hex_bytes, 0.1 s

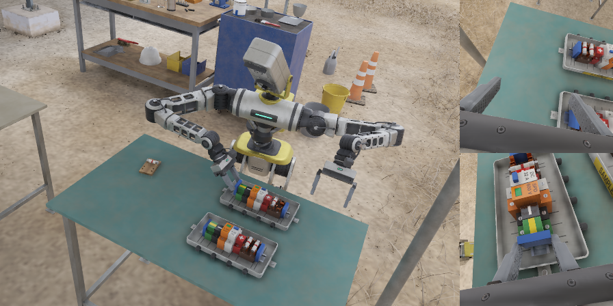R 144 1011 1219, 57 77 -29, -45 0 -89, 47. L 460 881 1032, -29 77 -57, -89 0 45, 110. Base. Camera 1067, 7 58 81, 99 -12 0

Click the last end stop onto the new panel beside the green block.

7E080382D800800800AAC800800800800800800000800800800
